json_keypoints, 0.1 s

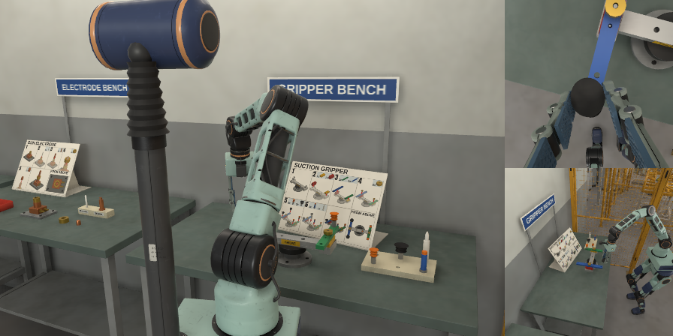R 606 139 1085, 17 5 -98, 27 -96 0, 37. Base. Camera -781 -187 1581, 95 19 -25, 19 -98 -3
{"arm": {"points": [585.5, 132.7, 1203.4, 598.3, 166.7, 1085.5, 614.0, 111.7, 1085.2]}, "base": [0.0, 0.0, 0.000]}

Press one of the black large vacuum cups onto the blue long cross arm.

{"arm": {"points": [585.4, 133.1, 1203.6, 598.5, 166.0, 1085.7, 613.6, 113.0, 1085.4]}, "base": [-9.9, -15.5, 0.000]}
